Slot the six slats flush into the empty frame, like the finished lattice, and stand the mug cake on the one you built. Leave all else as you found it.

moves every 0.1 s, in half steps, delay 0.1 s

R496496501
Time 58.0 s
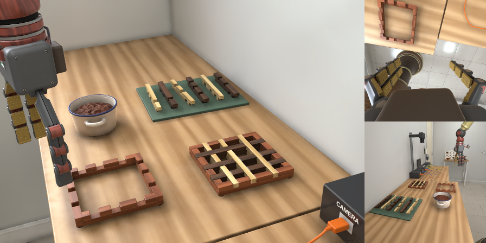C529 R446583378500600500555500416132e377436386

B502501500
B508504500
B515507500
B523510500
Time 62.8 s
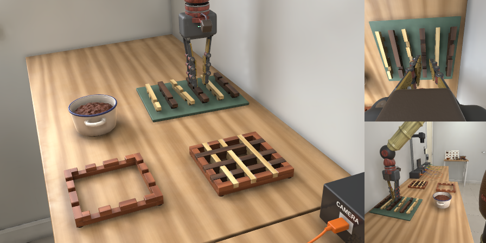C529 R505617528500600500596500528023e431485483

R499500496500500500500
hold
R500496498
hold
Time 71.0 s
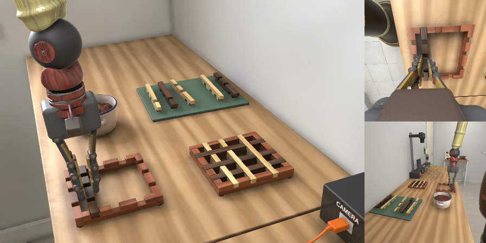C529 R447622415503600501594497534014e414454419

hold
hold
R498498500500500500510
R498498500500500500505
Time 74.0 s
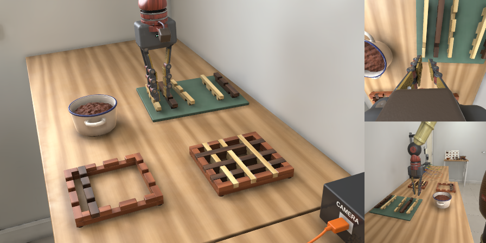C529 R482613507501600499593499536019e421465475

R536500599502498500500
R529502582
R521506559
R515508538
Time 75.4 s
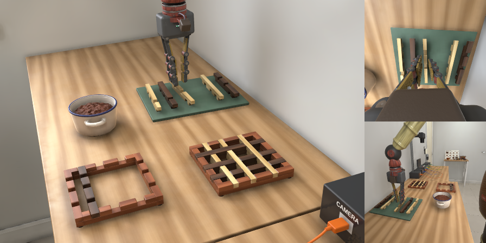C529 R490616531501600500593499537019e424477485

hold
hold
R499508496
R501520496500502502500
R501526496
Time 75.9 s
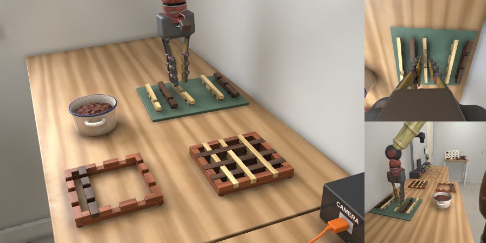C529 R490618530501600500593499537019e425479486

R502520498500500500488
R497512496
hold
hold
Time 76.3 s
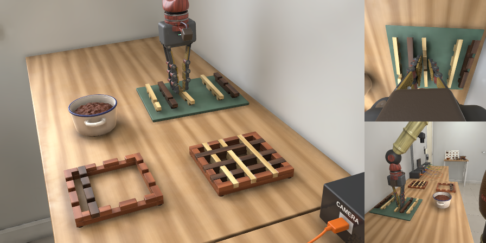C529 R491622530500600500593500536019e426481486

hold
hold
R500498498
hold
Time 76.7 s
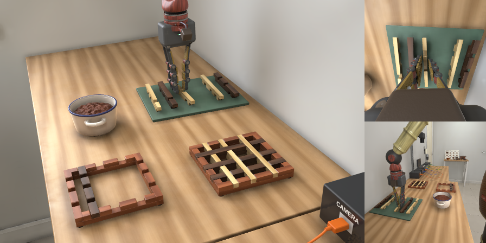C529 R491622530500600500593500536014e426481486

hold
hold
hold
R500488498
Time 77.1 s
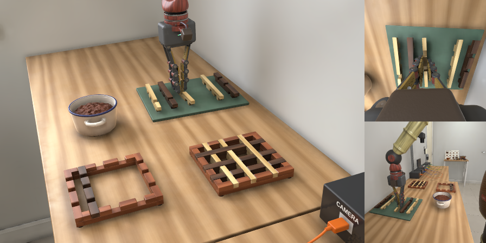C529 R491622530500600500593500536010e426481486

R499480496
R499466496
R497460492500502500500
R489462472500512500500
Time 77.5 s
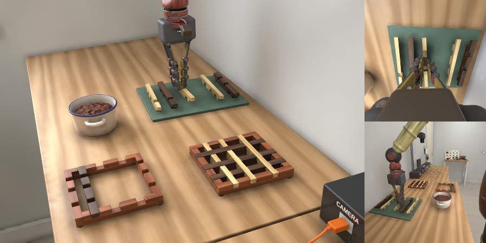C529 R491618530501600500593500536010e424477485

R479470443500526502500
R469482410502542502500
R461488389500552502500
R455494378500556500500
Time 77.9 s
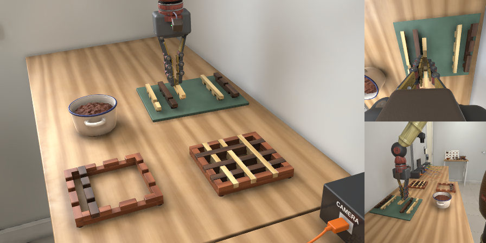C529 R486613517500600501599500514010e422467476

R455496376500558500500
R455498376498558502500
R457498378498558502500
R457498378498558500500
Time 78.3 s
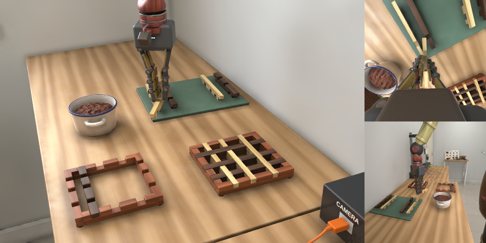C529 R477612491500600502596500472010e418458462

R455498378500558500500
R455496378500558500500
R455496378498558500500
R457498378498556500500
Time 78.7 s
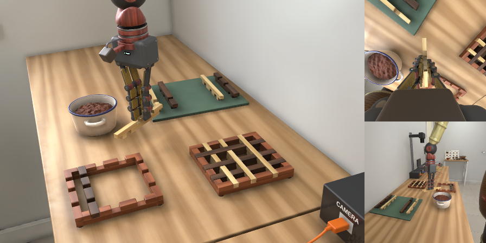C529 R468612465502600502576500435010e415452448

R456500382498554500500
R461502397498550500500
R468506414498542500500
R479510439498530500500
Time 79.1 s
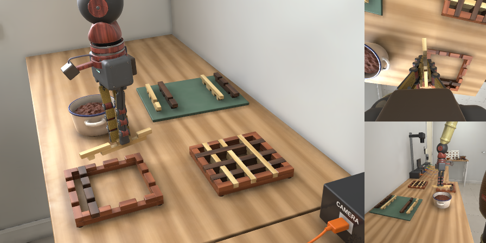C529 R459613441502600502546501411010e413450435

R485512462498518500500
R493512483498508500500
R495508497
R498502500
